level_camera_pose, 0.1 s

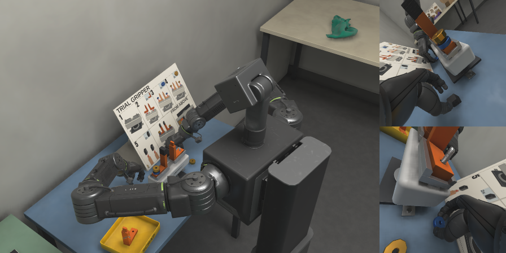R -74 1253 1273, 0 100 0, -97 0 -24, 21, tips 13 22 104, 20 56 105, 6 57 105, -8 34 53, -17 33 47. L -218 1222 1098, 0 100 0, -58 0 -81, 27, tips 12 -20 104, 20 -59 106, 5 -59 105, -8 -34 55, -18 -33 50. Base. Camera 2035, 0 65 76, 100 1 0
R482813568500600500403500476021t500500500i500500500m500500500r500500500l500500500 L445806524500600500442500419027t500500500i500500500m500500500r500500500l500500500 B500500500

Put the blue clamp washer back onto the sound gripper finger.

R482802568500600500401500486006t500506499i499497500m500496498r500500498l500500499 L446805524500600501442500419027
